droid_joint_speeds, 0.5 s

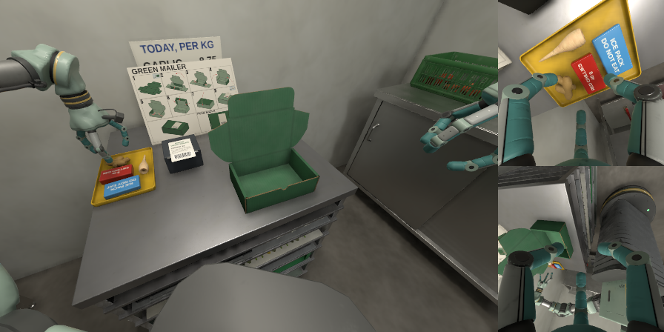R joints 132 57 -114 89 -76 106 -3, 464 -287 1090, 0 50 -87, -100 0 0, 60, tips 0 -38 147, 33 19 147, -33 19 147. L joints 135 60 -145 73 -97 100 -172, 482 544 952, 1 0 -100, -79 -61 0, 80, tips 0 47 147, 42 -24 146, -41 -24 147. Torso joints 260. Base. Head 11 41. Camera 107 17 1303, 73 15 -66, 20 -98 0

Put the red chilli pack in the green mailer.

[0.00, 0.00, 0.00, 0.00, 0.00, 0.00, 0.00, 0.58, 0.000, 0.000, 0.000, 0.000, 0.000, 0.000, 0.000, 0.000, 0.000, -0.12, 0.12, 0.11, 0.08, -0.10, -0.07, 0.07, 0.44, 0.000, 0.000, 0.000, 0.000, 0.000, 0.000, 0.000, 0.000, 0.000, -0.001, 0.000, 0.001, 0.000, 0.00, 0.00]
